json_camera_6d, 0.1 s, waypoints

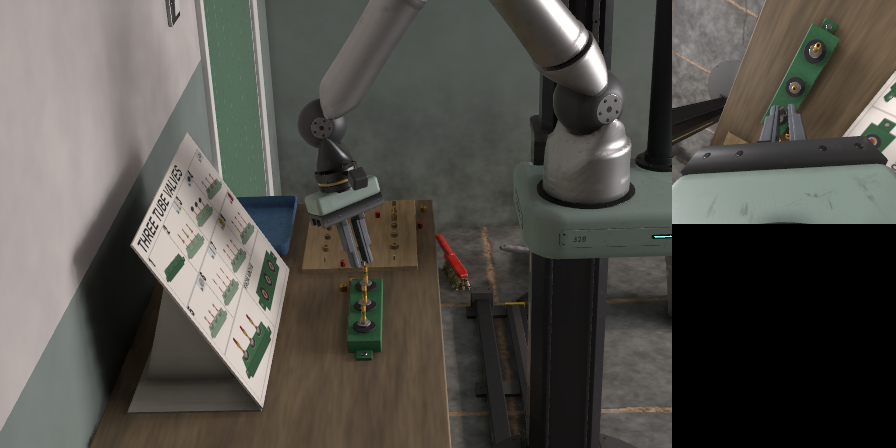R 38 53 1773, 27 93 26, -85 36 -39, 11. Base. Camera 893, -6 -90 -42
{"arm": {"position": [0.038, 0.053, 1.773], "rotation": [0.459, 0.115, -0.881, -0.847, 0.355, -0.395], "gripper": 0.011}, "base": [0.000, 0.000, 0.000]}

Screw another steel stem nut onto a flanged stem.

{"arm": {"position": [0.036, 0.065, 1.748], "rotation": [0.738, -0.070, -0.671, -0.605, 0.371, -0.704], "gripper": 0.000}, "base": [0.000, 0.000, 0.000]}
